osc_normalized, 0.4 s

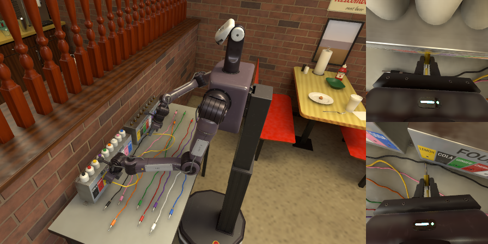R 527 -66 874, 39 16 -91, 39 -92 0, 13. L 571 356 842, 43 1 -90, 3 -100 0, 13. Base. Camera -48 1010 1878, 24 -76 -60, -94 -34 5

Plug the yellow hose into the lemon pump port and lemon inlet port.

[-0.010, 0.115, -0.173, -0.002, 0.003, -0.442, 1.00, 0.000, 0.000, 0.000, 0.000, 0.000, 0.000, 1.00, 0.000, 0.000, 0.000]
